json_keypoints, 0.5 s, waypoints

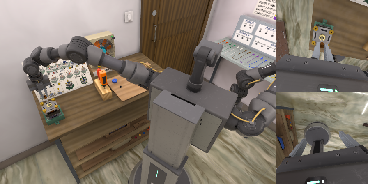R 342 -180 914, 0 0 -100, 0 -100 0, 110. L -286 758 1023, 0 1 -100, 94 -34 0, 14. Base. Camera -587 -133 1762, 61 42 -67, 58 -81 2
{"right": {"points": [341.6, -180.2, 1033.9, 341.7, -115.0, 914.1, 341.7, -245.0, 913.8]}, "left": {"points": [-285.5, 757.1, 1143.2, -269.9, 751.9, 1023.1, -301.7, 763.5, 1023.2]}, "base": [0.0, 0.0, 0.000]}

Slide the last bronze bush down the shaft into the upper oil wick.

{"right": {"points": [341.6, -180.1, 1033.9, 341.7, -114.8, 914.1, 341.7, -244.8, 913.8]}, "left": {"points": [-285.4, 758.1, 1119.8, -273.0, 754.0, 999.7, -298.4, 763.3, 999.8]}, "base": [0.1, -0.1, 0.000]}
